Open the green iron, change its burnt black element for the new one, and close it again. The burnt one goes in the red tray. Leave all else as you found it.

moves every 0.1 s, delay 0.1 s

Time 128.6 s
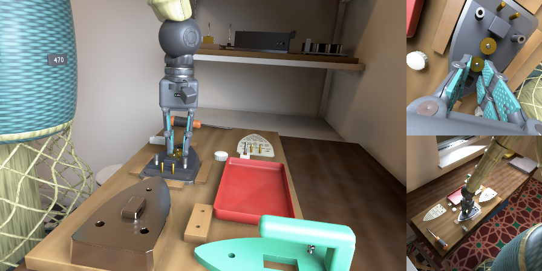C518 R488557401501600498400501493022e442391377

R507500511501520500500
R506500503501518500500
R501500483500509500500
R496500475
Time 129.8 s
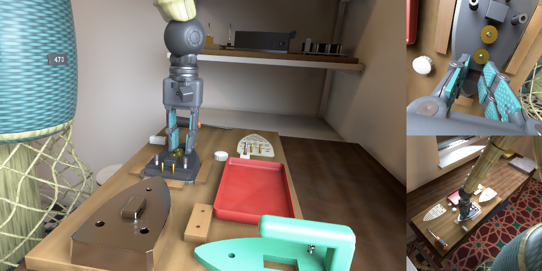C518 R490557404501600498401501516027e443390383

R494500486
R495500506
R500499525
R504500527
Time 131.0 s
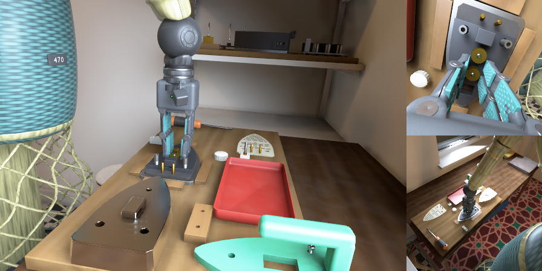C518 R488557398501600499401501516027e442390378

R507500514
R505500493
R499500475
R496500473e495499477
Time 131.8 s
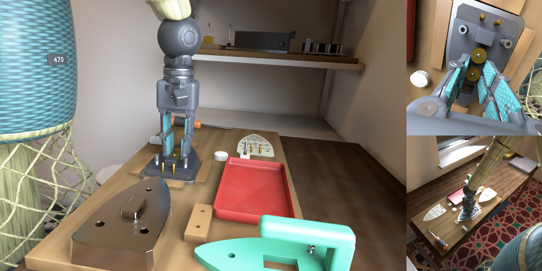C518 R488557398501600499401501516027e442390378

hold
R500500503
hold
hold
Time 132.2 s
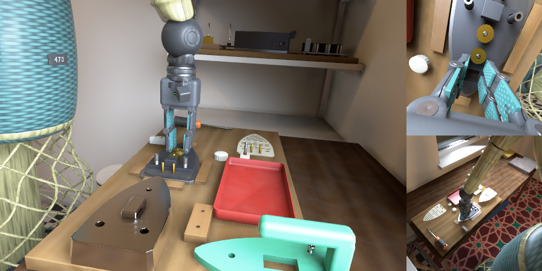C518 R489557405501600499401501516027e443390384

R503500501500499500500
R505500497
R502500484500499500500
R497499473e495500476
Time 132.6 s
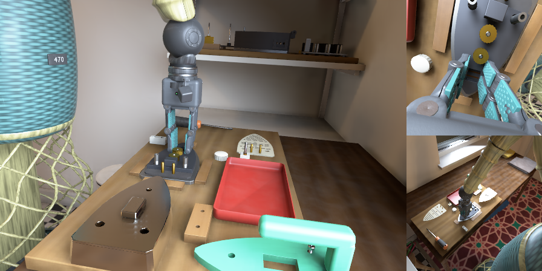C518 R490557405501600499401501515027e443390383

R494499478
R493500494
R497500516
R502500530
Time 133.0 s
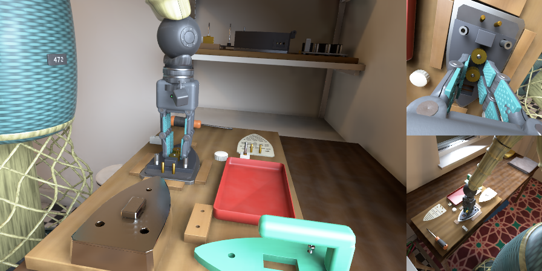C518 R488557397501600499401501514027e441390377

R505500522
R506500505
R503500484
R497500472e495501474
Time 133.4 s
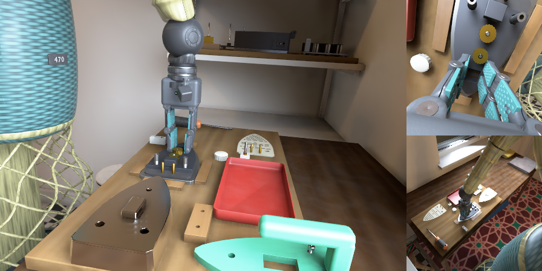C518 R490557405501600498401501514027e443390384

R495500478e495499480
R494500495e497498498
R498500517
R502500529
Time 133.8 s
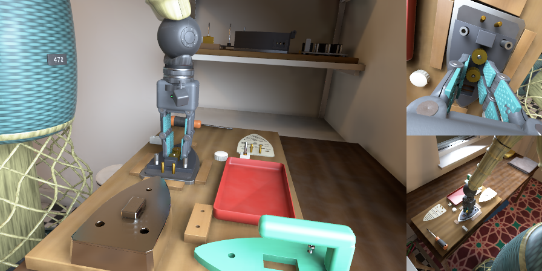C518 R488557397501600499401501514027e441390377

R505500522
R506500505
R503500484
R497500472
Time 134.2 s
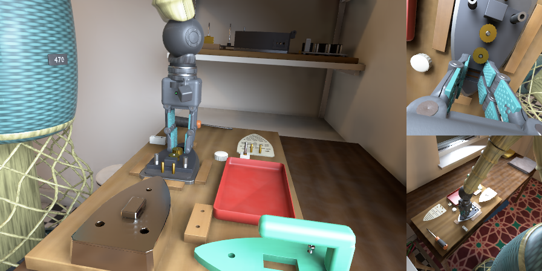C518 R490557405501600498401501514027e443390384

R495500478
R494500495
R497500516e501499510
R502500529
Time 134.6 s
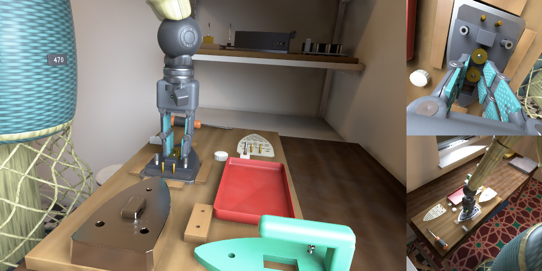C518 R488557397501600499401501514027e441390378

R505500522
R506500505
R503500484
R497500472
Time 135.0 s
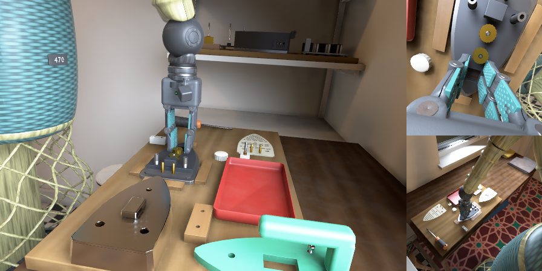C518 R490557405501600498401501514027e443390383

R495500479
R494500495
R497500516
R502500529e505501519
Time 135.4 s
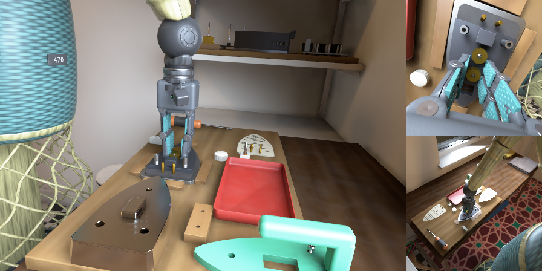C518 R488557397501600499401501514027e441390378

R505500522e505503510
R506500505e503503498
R503500484
R497500472
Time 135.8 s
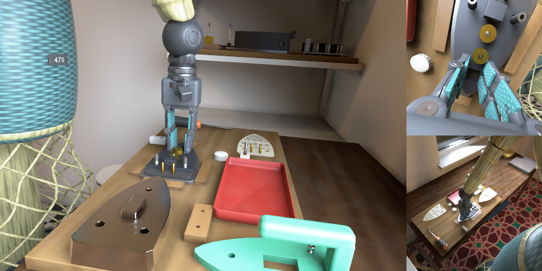C518 R490557405501600498401501514027e443390383

R494499479
R493499495
R498500516
R502500529
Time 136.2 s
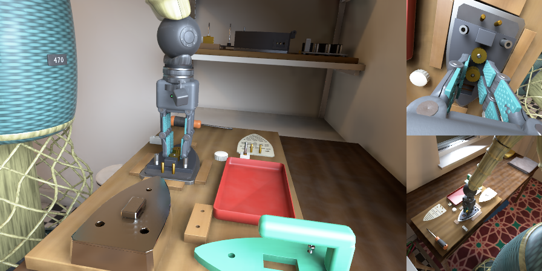C518 R488557397501600499401501514027e441390377

R505500522
R506500505
R503500484e500502481
R498500472
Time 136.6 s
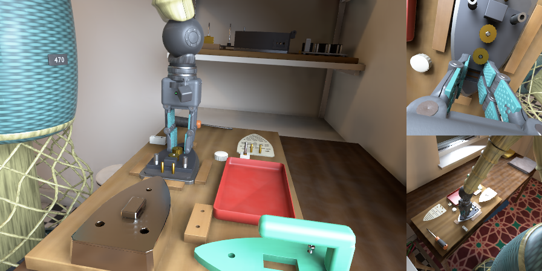C518 R489557405501600498401501514027e443390384

R495500479
R494500496
R497500517
R501500528
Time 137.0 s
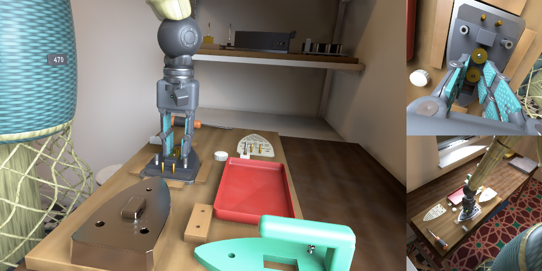C518 R488557397501600499401501514026e442390377

R501500522
hold
hold
hold
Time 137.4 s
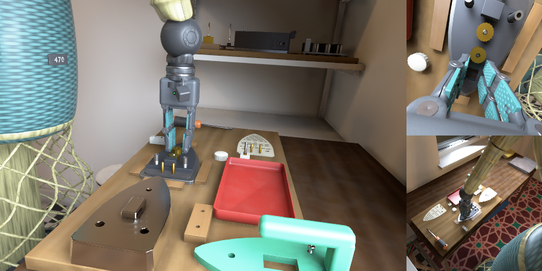C518 R488557406501600498401501514027e443390384

hold
R503500501
R506499497
R503499484
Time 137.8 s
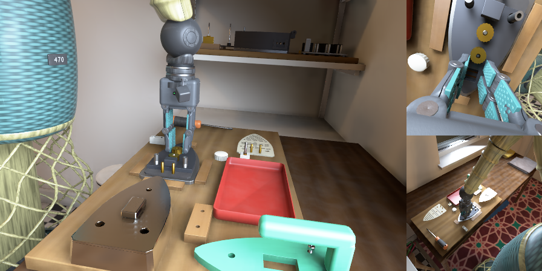C518 R489557405501600499401501514027e443390384

R497500473e496500475
R494500479e495499481
R493500495e497498498
R497500517
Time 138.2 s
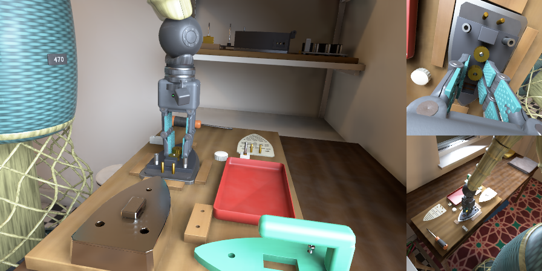C518 R488557397501600499401501514026e442390377

R502500529
R505500521
R506499504
R503499484
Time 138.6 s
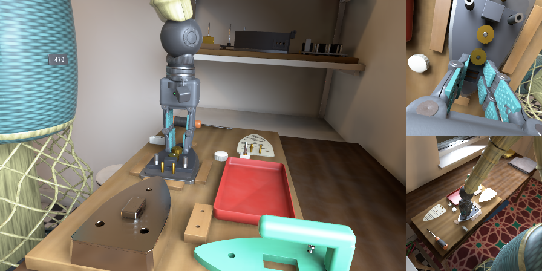C518 R489557405501600498401501514027e443390384

R498500472
R494500480
R493500496
R497500516e502500510
